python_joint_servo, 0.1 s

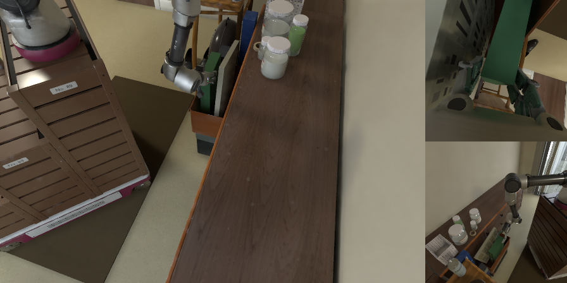R joints 15 85 111 -49 -65 -17, 797 -94 514, 61 55 -57, -68 73 -3, 62. Camera 353 -948 1386, 28 49 -83, 88 -48 1
arm.servo_j([0.256, 1.491, 1.929, -0.855, -1.130, -0.296])
arm.gripper.move(0.062)

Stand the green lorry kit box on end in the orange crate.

arm.servo_j([0.271, 1.367, 2.052, -0.872, -1.127, -0.297])
